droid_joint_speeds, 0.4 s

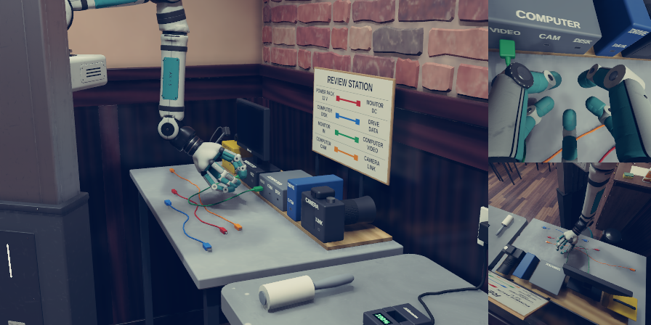R joints 37 71 114 46 -56 118, 355 -409 96, 6 -79 -61, -93 17 -32, 41, tips 0 -29 146, 28 -9 146, 17 23 146, -17 23 146, -27 -9 146. Torso joints 872. Base. Camera -1182 -823 550, 94 24 -24, 25 -97 -1

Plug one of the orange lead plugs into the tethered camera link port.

[0.03, -0.07, -0.09, 0.70, 0.30, -0.13, 0.73, 0.000, 0.000, 0.000, 0.000, 0.000, 0.000, 0.000, 0.000, 0.000, 0.000, 0.000, 0.000, 0.000, 0.000, 0.000, 0.000, 0.000, 0.000, 0.000]
